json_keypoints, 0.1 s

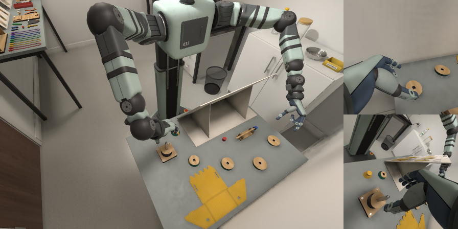R 450 -321 152, 0 0 -100, -32 95 0, 63, tips 13 1 105, 17 77 106, 3 77 105, -11 77 103. L 640 220 111, 13 -69 -71, -98 -18 -1, 48, tips 12 2 105, 12 -80 105, 5 -37 63, -9 -34 56. Base. Camera 741 -460 701, -53 31 -79, 48 88 2
{"right": {"points": [450.0, -320.9, 272.1, 463.5, -360.4, 152.1, 436.5, -281.5, 152.0], "thumb": [12.9, 1.1, 105.0], "index": [17.5, 77.0, 105.7], "middle": [3.5, 77.1, 105.4], "ring": [-11.1, 77.3, 102.5]}, "left": {"points": [624.5, 302.3, 196.2, 606.8, 213.6, 110.3, 673.8, 225.9, 110.8], "thumb": [12.5, 2.3, 104.7], "index": [12.3, -80.1, 105.4], "middle": [5.1, -36.8, 62.6], "ring": [-8.8, -33.6, 55.6]}, "base": [0.0, 0.0, 0.000]}

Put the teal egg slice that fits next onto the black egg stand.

{"right": {"points": [449.7, -320.8, 272.3, 463.3, -360.4, 152.3, 436.1, -281.3, 152.3], "thumb": [13.0, 1.1, 105.0], "index": [17.4, 77.2, 105.7], "middle": [3.6, 77.9, 105.5], "ring": [-11.0, 77.5, 102.5]}, "left": {"points": [640.7, 296.5, 149.3, 624.4, 207.5, 63.4, 691.1, 220.9, 63.8], "thumb": [12.9, 1.5, 104.4], "index": [12.2, -80.1, 105.3], "middle": [5.1, -36.8, 62.7], "ring": [-8.8, -33.6, 55.7]}, "base": [-0.2, -0.1, 0.000]}
